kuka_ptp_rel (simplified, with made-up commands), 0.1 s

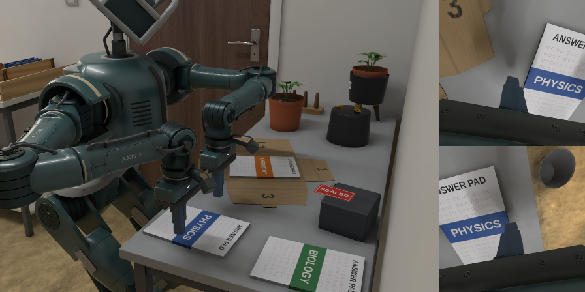R joints 87 70 -87 130 90 -92 63, 344 -264 53, 0 -1 -100, -6 -100 1, 0. L joints 92 4 -92 99 -89 88 -87, 353 -75 50, 0 -1 -100, -4 -100 1, 0. Torso joints 244. Base. Camera 729 -953 569, -36 85 -38, 92 39 1

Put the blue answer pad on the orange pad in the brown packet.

R: PTP_REL {A1 -0.33, A2 0.69, A3 -0.11, A4 -0.07, A5 -0.22, A6 0.42, A7 -0.64}
L: PTP_REL {A1 -0.26, A2 -0.57, A3 -0.24, A4 -0.64, A5 -0.23, A6 -0.25, A7 -0.21}
L: GRIP(0.3)
